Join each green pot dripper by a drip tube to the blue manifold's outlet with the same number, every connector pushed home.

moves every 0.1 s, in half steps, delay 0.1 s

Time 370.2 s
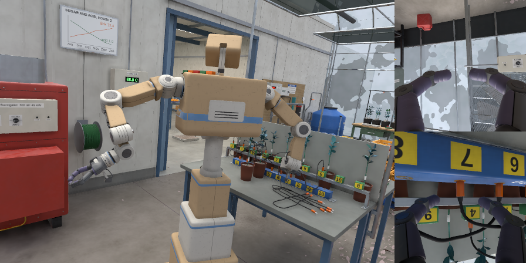C510 R670631673547546575416496554069t500456647i500541647e651549621 L385600484425550458549500413025t500521630i500480631e405527540

R470450449478464510500i500510499
R478458462470450513500i500506499
R487474479464444512500i500502499
R492484483462442507500i500500499
R492488479463440503500i500499500
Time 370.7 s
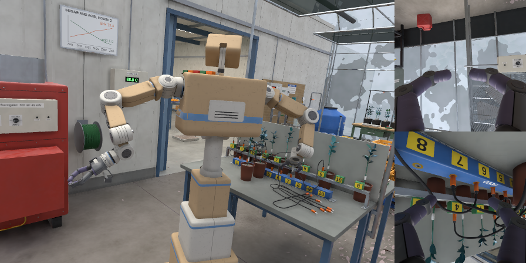C510 R663622662516566574403498523082t500454646i500553647e662529629 L385600484425550458549500413025t500521630i500480631e405527540

R490490469462438501500i500495500
R489496462464438497500i500493501
R489502456468436492500
R491504452472434490500
R496506455473436486500
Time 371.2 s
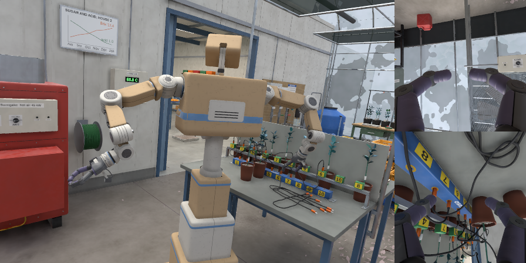C510 R659622652482586547405498468077t500454646i500547647e664513641 L385600484425550458549500413025t500521630i500480631e405527540

R500506461475436482500i500499500
R506506468479434479500
R512504473479434478500
R518504480482436477500
R519502482485436474500
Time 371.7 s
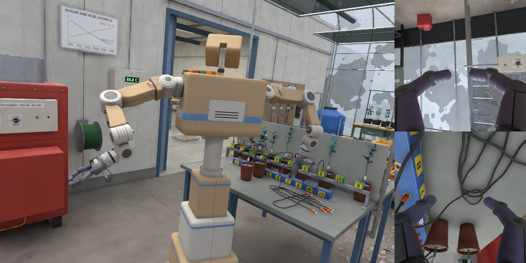C510 R660624640480597514441500419076t500454646i500546647e662505649 L385600484425550458549500413025t500521630i500480631e405527540

R523500484490436474500
R524498485493434471500
R525500489496436470500
R525502494499436469500
R523508497503438469500
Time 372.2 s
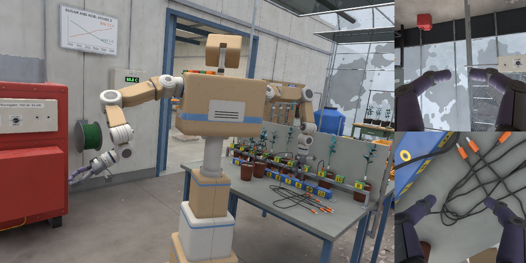C510 R667625636502600500498500400076t500454646i500546647e661501652 L385600484425550458549500413025t500521630i500480631e405527540

R522516501508436467500
R519530506514438465500
R517542510518444464500
R512554508522454466500
R507558503522464470500
